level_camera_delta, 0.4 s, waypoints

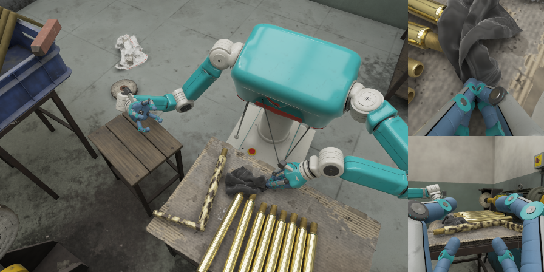R -190 789 596, 63 -37 -68, -34 65 -68, 62, tips 0 -38 123, 38 0 123, 0 38 123, -38 0 123. L 229 870 383, -67 75 2, -50 -47 73, 0, tips 0 3 125, 5 0 127, 0 -8 128, -6 0 127. Camera 1489, 0 83 55, 100 0 0

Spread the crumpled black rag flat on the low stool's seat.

R500500500500500500483t500511500i488500500m500489500r511500500 L500495499500500500500t500466469i448500446m500552446r546500448
